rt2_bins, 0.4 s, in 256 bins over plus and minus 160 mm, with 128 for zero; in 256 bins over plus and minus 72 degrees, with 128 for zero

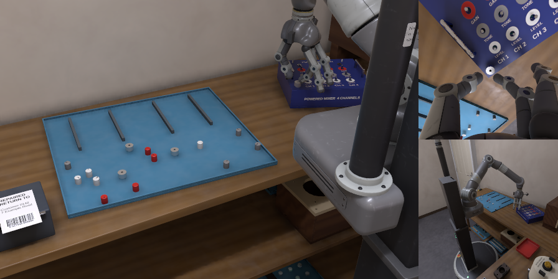R 613 -93 911, 0 -1 -100, -83 -55 0, 21, tips 0 -24 175, 30 98 175, 0 21 178, -30 97 175. Base. Camera -567 599 1549, 79 -28 -55, -33 -94 0

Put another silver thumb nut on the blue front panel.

0 116 208 125 127 129 160 205 128 127 128 128 141 119 128 128 128 128 140 119 128 128 128
